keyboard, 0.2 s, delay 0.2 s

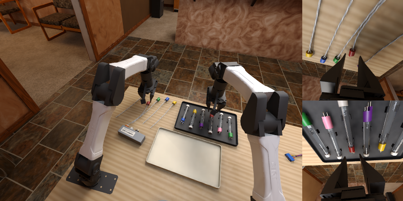R 322 593 518, 13 98 15, -96 8 27, 38. L -22 605 605, 8 98 17, -96 4 27, 38. Camera 1448, 0 71 71, 100 0 0

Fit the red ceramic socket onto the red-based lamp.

R> a1 f10 s8 k1 e1 l4 L> a1 f11 s1
